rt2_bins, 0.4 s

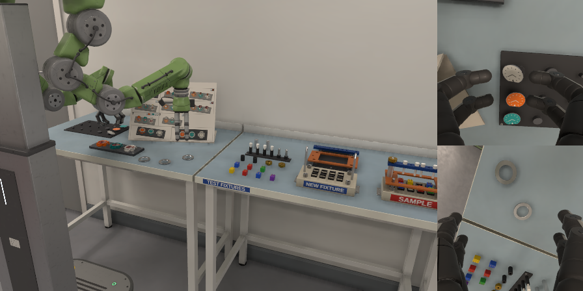R 373 -367 135, 0 0 -100, 89 46 0, 126, tips 18 -74 147, 18 74 147, -18 74 147, -18 -74 147. L 517 113 53, 1 -1 -100, -4 100 -1, 44, tips 18 30 131, 18 -30 131, -18 -30 130, -18 30 130. Base. Camera -878 -1041 612, 87 35 -36, 38 -92 1

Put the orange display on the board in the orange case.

0 128 128 128 128 128 128 0 128 128 128 128 128 128 128 128 128 128 128 128 154 137 111 128 132 140 166 128 128 128 128 128 128 128 128 128 128 128 128 128 128 128
